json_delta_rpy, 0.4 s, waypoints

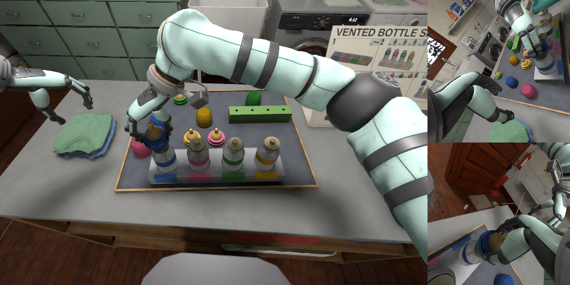R 397 154 177, 0 -1 -100, -34 94 0, 44, tips 14 11 105, 18 68 105, 3 68 105. L 421 325 214, 0 0 -100, -82 58 0, 46, tips 12 -10 105, 18 -68 105, 3 -69 105. Base. Head 3 45. Camera 154 7 492, 59 4 -81, 6 -100 -1

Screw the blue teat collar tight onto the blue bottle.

{"right": {"position": {"x": 2.6, "y": -6.2, "z": -9.5}, "rotation": {"roll": 9.5, "pitch": 1.3, "yaw": 0.1}, "grip": 0.37, "thumb": {"thumb_x": 1.5, "thumb_y": 17.1, "thumb_z": -3.0}, "index": {"index_x": 0.0, "index_y": -11.2, "index_z": -1.1}, "middle": {"middle_x": 0.2, "middle_y": -4.9, "middle_z": -1.1}}, "left": {"position": {"x": -0.3, "y": -0.1, "z": -0.1}, "grip": 0.59, "thumb": {"thumb_x": 0.3, "thumb_y": 1.5, "thumb_z": 0.0}, "index": {"index_x": 0.0, "index_y": -0.1, "index_z": 0.0}, "middle": {"middle_x": -0.1, "middle_y": -0.5, "middle_z": 0.0}}, "base": {"forward": -0.4, "left": 0.0, "turn_left": 0.0}}
